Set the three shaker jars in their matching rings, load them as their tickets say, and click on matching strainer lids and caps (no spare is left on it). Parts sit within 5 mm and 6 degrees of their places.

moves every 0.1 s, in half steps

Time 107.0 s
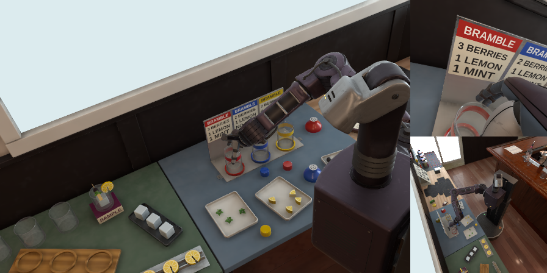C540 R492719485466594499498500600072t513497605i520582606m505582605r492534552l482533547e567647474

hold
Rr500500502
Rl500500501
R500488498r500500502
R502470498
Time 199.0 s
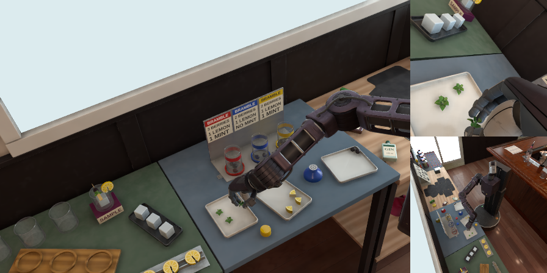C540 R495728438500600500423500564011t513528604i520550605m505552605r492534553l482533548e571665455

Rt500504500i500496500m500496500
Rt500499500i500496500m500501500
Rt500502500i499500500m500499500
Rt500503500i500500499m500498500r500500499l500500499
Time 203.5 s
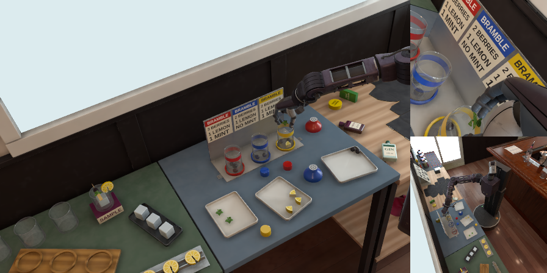C540 R539714508500600500423500564030t512518605i519561606m506560605r491534555l482533549e622654481

hold
hold
hold
hold
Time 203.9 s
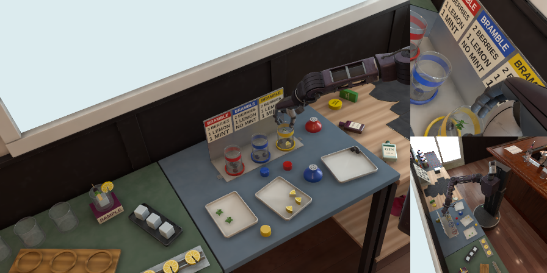C540 R539714508500600500423500564029t512518605i520560606m506560605r491534555l482533550e622654481

hold
hold
hold
hold
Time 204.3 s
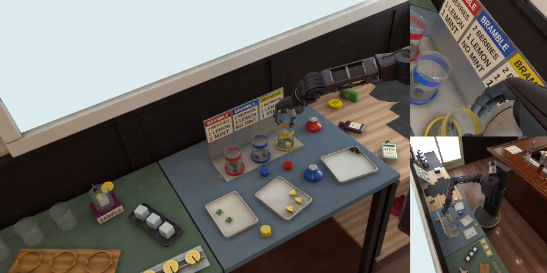C540 R539714508500600500423500564029t512518605i520560606m506560605r491534555l482533550e622654481

hold
hold
hold
hold
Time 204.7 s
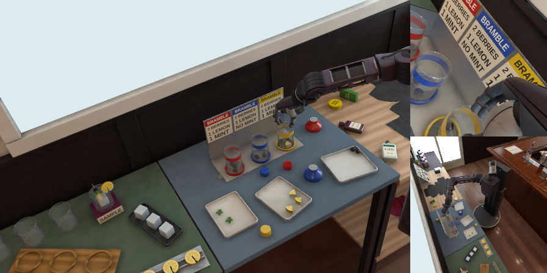C540 R539714508500600500423500564029t512518605i520560606m506560605r491534555l482533550e622654481

hold
hold
hold
hold
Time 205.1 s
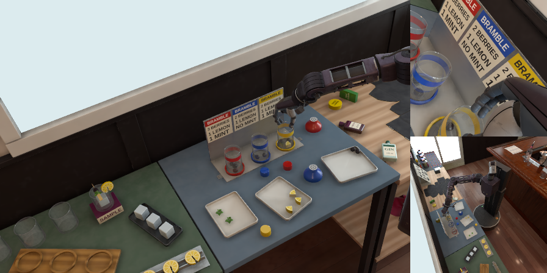C540 R539714508500600500423500564029t512518605i520560606m506560605r491534555l482533550e622654481

hold
hold
hold
R500478496
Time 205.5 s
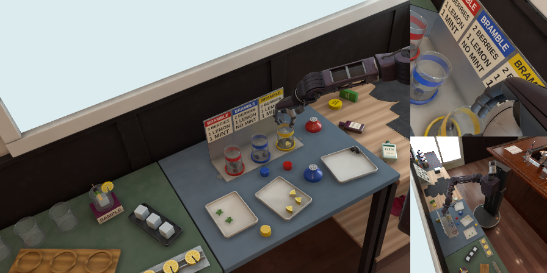C540 R539714508500600500423500564029t512518605i520560606m506560605r491534555l482533550e622654481

R500456492502498500500
R498450466502490500500
R496460434500480500500
R497478410500472500500
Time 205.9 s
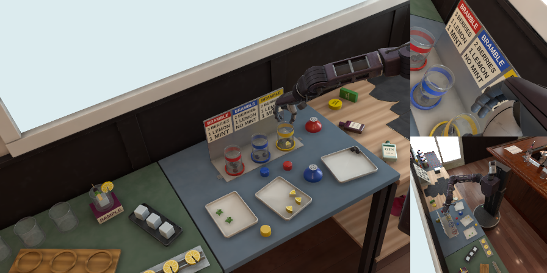C540 R538705501500600501419500558029t512518605i520560606m506560605r491534555l482533550e624650482

R496494398500468500500
R495510392500466500500
R493518392498466500500
R494524394498466500500e488504501
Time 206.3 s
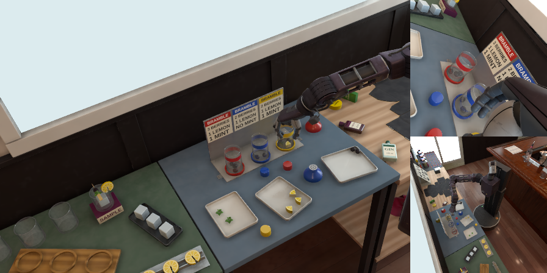C540 R537706483500600501409499540029t512518605i520560606m506560605r491534555l482533550e625651482

R496528396500466500500e482508497
R496536400500466500500
R496546404498468498500
R495558416498474498500
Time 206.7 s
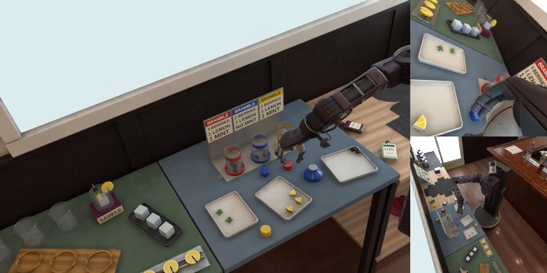C540 R536714459500600501401500514029t512518605i520560606m506560605r491534555l482533550e620654481

R496564432500484500500
R497562454500492500500
R499550478
R500528492
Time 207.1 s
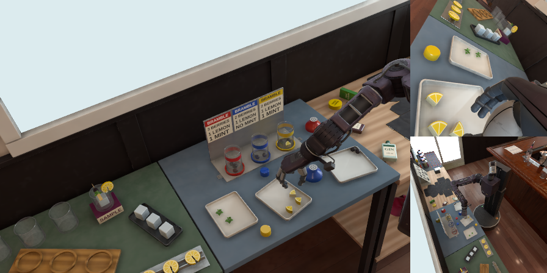C540 R535726450500600500400500506029t512518605i520560606m506560605r491534555l482533550e615663480

hold
hold
hold
hold
R498520500t500501500i500499500
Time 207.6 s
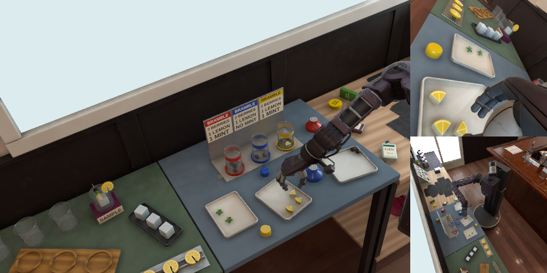C540 R535728449500600500400500507029t512518605i520560606m506560605r491534555l482533550e615664480

R498538500t500504499i500498499m500499500
R498540498t500502500i500499500m500498501
R500530498t500503500i500498500m500499500
R500516498r500500499l500500499
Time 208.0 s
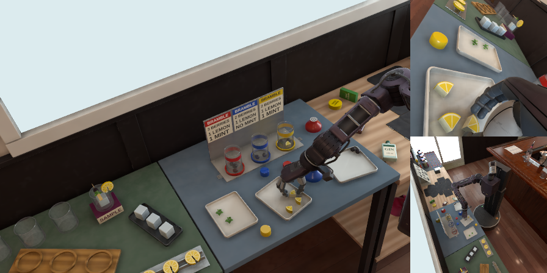C540 R535735450500600500400500507024t513521604i519558605m506559605r491534555l482533550e614669478

Rt500499500i501500500m500499500r500499500l500500501
R500500498i500501500
Ri500501500r500500501l500500501
R500500498t500505500i500495500m500495500
Rt500505500m500495500
Ri500495500m500495500
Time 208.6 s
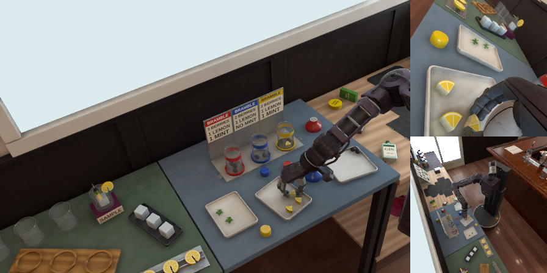C540 R535736450500600500400500507018t513524604i520555605m506555605r491534556l482533550e614669478

Rt500504500i500494500m500495500
Rt500499500i500499500m500495500
Rm500494500
Rm500494500
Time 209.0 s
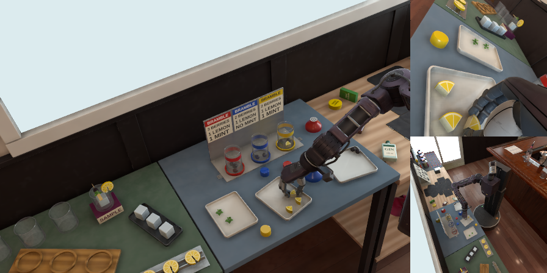C540 R535736450500600500400500507015t512523605i520553606m506549606r491534556l482533550e614669478

Rm500494500
Rt500504499i500498499m500499499
Rt500507499i500497500r500500498l500500498
Ri500497500m499500499
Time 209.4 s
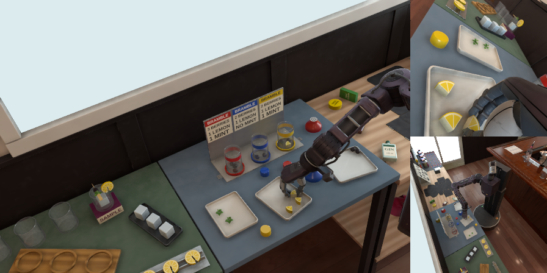C540 R535736450500600500400500507014t513523604i520552605m506546606r491534556l482533550e614669478

Rt500505499m499498499r500500497
Ri499497499l501501498
Rt501504499r500501498
hold
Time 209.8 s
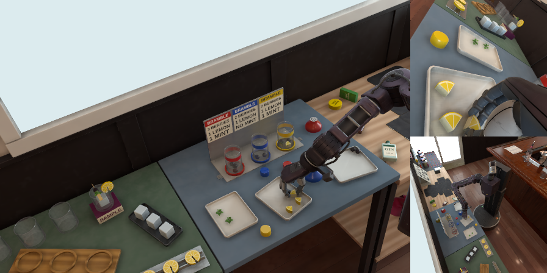C540 R535736450500600500400500507012t512524604i520551606m505547606r491534552l482534547e614669478

hold
hold
R500476498500500502500
R500450500
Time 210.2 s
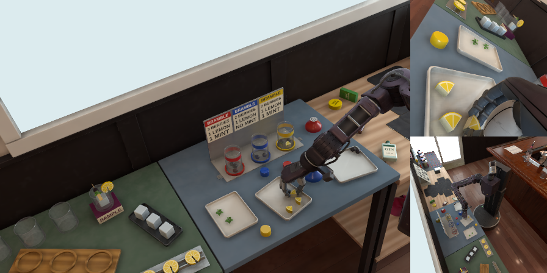C540 R535734450500600500400500507012t512524604i520551606m505547605r492535552l482534547e615669479

R495424510500506500500
R487408523500512500500
R479406545500516500500
R472416566500518500500
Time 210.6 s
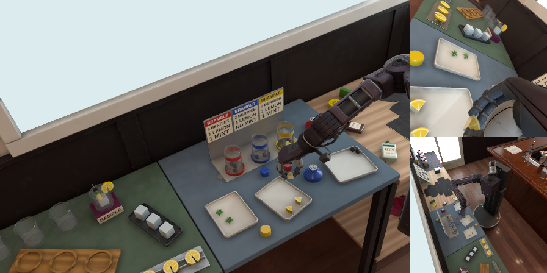C540 R533717455499600500401499514012t512524604i520551606m505547605r492535552l482534547e616658480

R465432582500518500500
R459444591500518500500
R456456595500520500500
R454466599502520500500
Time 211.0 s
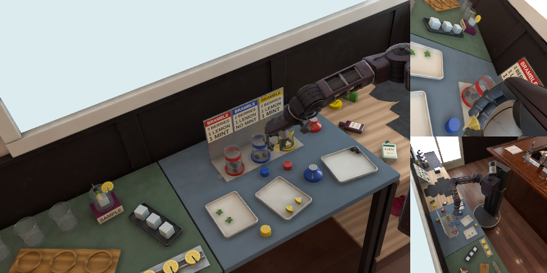C540 R525705474500600499404500527012t512524604i520551606m505547605r492535552l482534547e613650480

R454478603502520500500e461488490
R458494599502518500500e457498489
R468526574502514500500e461516488
R481554543
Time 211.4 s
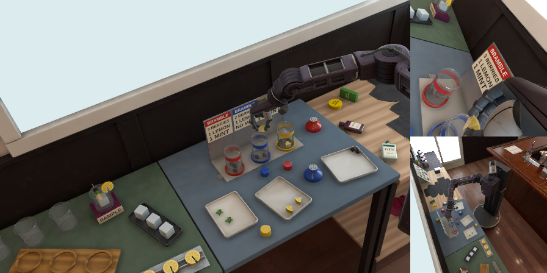C540 R517702492500600500407500538012t512524604i520551606m505547605r492535552l482534547e605650478

R491560519
R496548504
R500528498
hold
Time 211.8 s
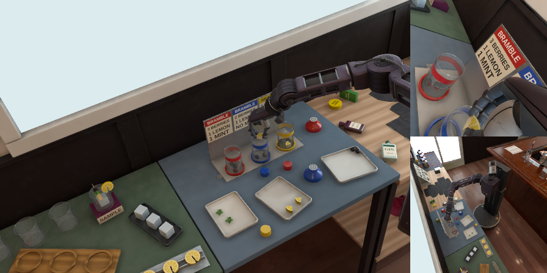C540 R516713496500600500408500539012t512524604i520551606m505547605r492535552l482534547e602656477

R502500496500502500500
Rt500504499
hold
Rt500503499m500499499
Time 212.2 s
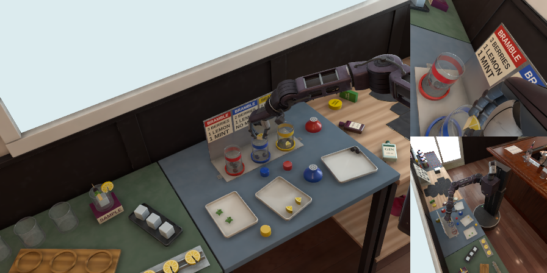C540 R516714496500600500408500540012t512524604i520551606m505547605r492535552l482534547e602656477

Rt500501500i500499500m500499500
Rt500499500i500501500m500501500
Rt500497500i500504500m500503500
Rt500495500i500506500m500506500
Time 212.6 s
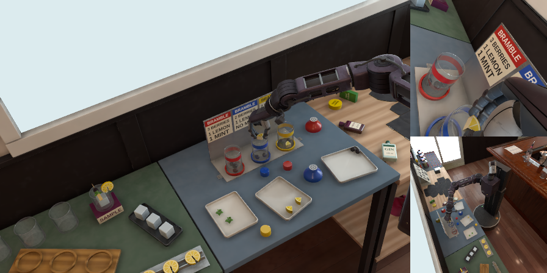C540 R516714496500600500408500540014t512523605i520552606m505548606r492535552l482534547e602656477

Rt501493500i500508500m500512500r500500501l500500501
Rt501497500r500499502l500499502
Ri500503500r500499503
Rr500500502l500499502
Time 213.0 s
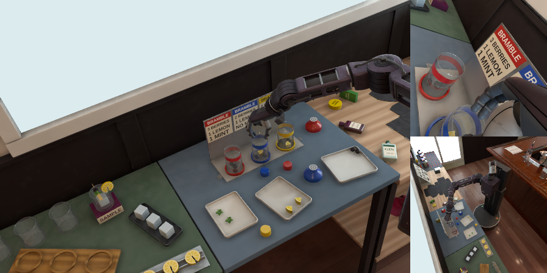C540 R516714496500600500408500540030t512518604i520560606m505560605r492534554l482533549e602656477

hold
Rr500500501
hold
R500496498
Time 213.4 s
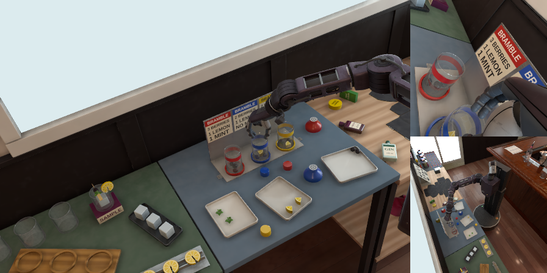C540 R516714496500600500408500540030t513518604i520560606m505560606r492534555l482533550e602656477

R500476498
R502456492500498500500
R508452463500492500500
R516460431500488500500
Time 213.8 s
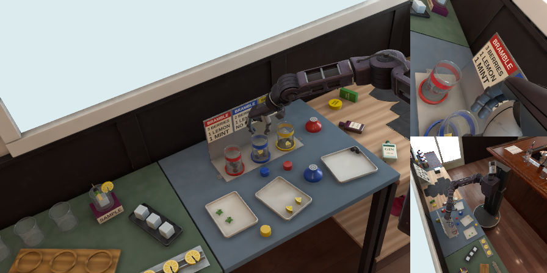C540 R516707493500600500408500538030t513518604i520560606m505560606r492534555l482533550e604652478

R522476406500482500500
R526496396500480500500
R527508390500478500500
R527516390500478500500
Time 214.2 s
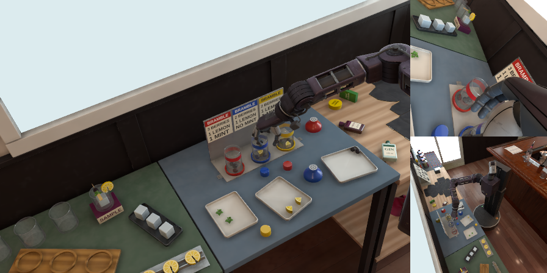C540 R521705473499600500403499525030t513518604i520560606m505560606r492534555l482533550e609650480

R527522392500478500500
R526528394500478498500
R524538396498478498500
R524548400498478500500
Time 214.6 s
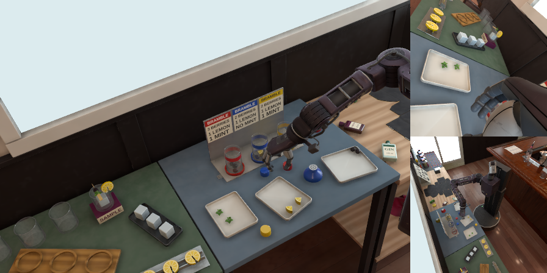C540 R526711451500600501400500510030t513518604i520560606m505560606r492534555l482533550e609654479

R523560412500484500500
R518566429500490500500e477546487
R509562453e483542489
R504552474
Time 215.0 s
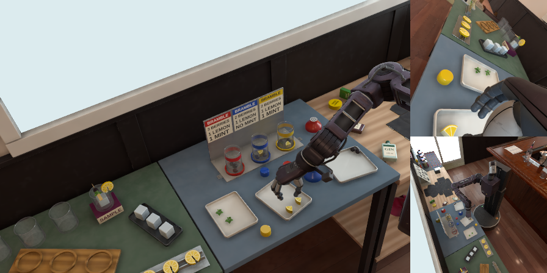C540 R530724436499600500400499501030t513518604i520560606m505560606r492534555l482533550e605663477

R501530490
hold
R500500498
hold
R500502500t500501500i500498500m500499500
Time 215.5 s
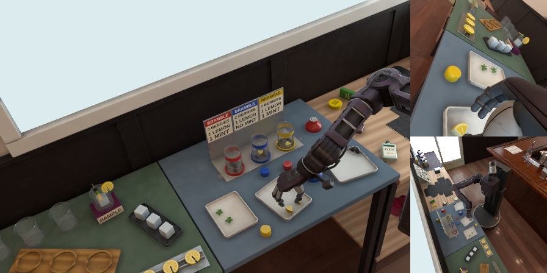C540 R530728435499600500400499501030t513518604i520560606m505560606r492534555l482533550e605666476

R500518500t500504499i500497499m500498499r500500499l500500499
R500536498t500501500i500499500m500499500r500500501l501500500
R500538496t500504500i500498500m500498500r500500499l500500499
R500530498r500500498l500501499
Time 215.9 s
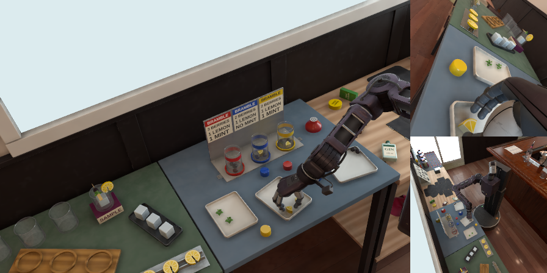C540 R530734435499600500400499501024t513521604i520558605m505558605r492534555l482533549e605670476

R500518498t500500501i500500499m501500500r500500501l500500501
Rt500498500i500501500r500500501l500500501
Rt500498500m500501500
hold
Rt500506500i500495500m500495500
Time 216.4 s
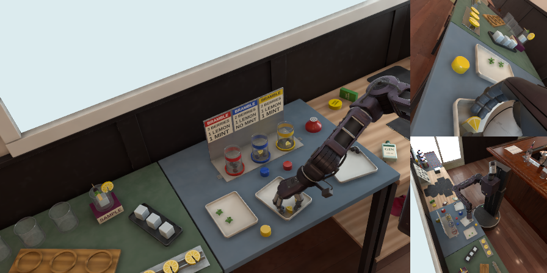C540 R530736435499600500400499501025t513520605i520558605m505558605r492534555l482533550e605672475

Rt500505500m500495500
Rt500505500i500495500m500495500
Rt500505500i500495500m500495500
Rt500500499i500495500m500499500
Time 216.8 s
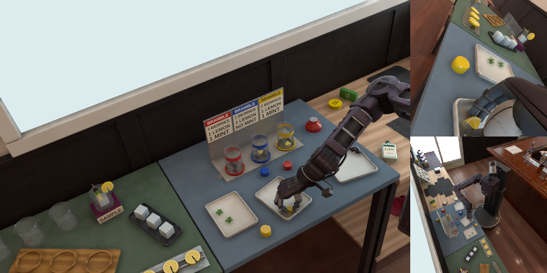C540 R530736435499600500400499501015t513525605i520552605m505553606r492534555l482533550e605672475

Rt500499500i500494500
Ri500494500
Ri500494500
Rt500504499i500499499m500498499
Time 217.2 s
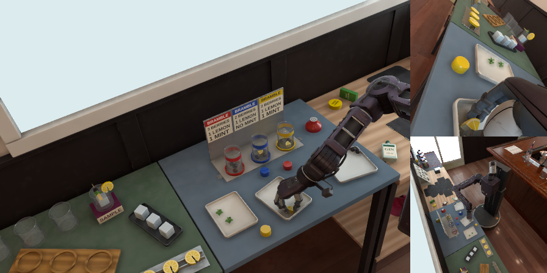C540 R530736435499600500400499501014t512523605i520547606m505553606r492534555l482533550e605672475

Rt501506499i499499499m500497499r500500498l501500499
Rt501508498i499499499m500496499l501500498
Rt501506499r500500498
Ri499497499r500501498l500500498
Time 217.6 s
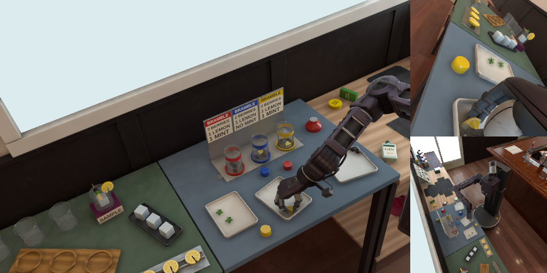C540 R530736435499600500400499501012t513525605i520547606m506552605r492534554l482533548e605672475

hold
hold
R500476498500498498500
R498450500500500498500
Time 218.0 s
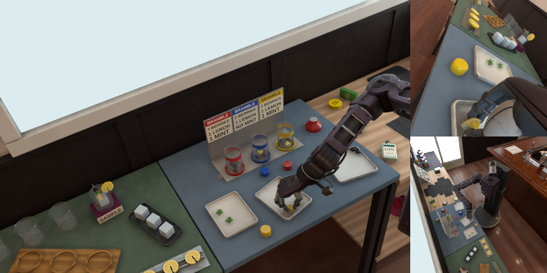C540 R530732435500600500400500500012t513525605i520547606m506552605r492535552l482533547e605670475

R489424509500510500500
R479410521500518500500
R466410540500526500500
R451418557502532500500
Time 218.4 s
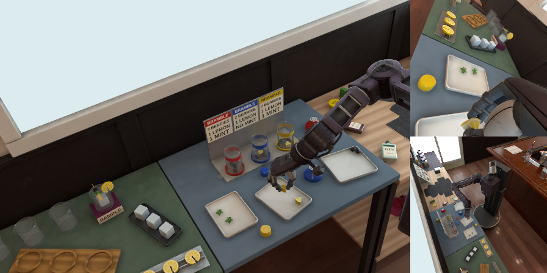C540 R526717440500600500401500512012t513525605i520547606m505552605r492535552l482533547e603660477

R442434570502534498500
R437446576500534500500
R433456580500532500500
R431464584502532500500
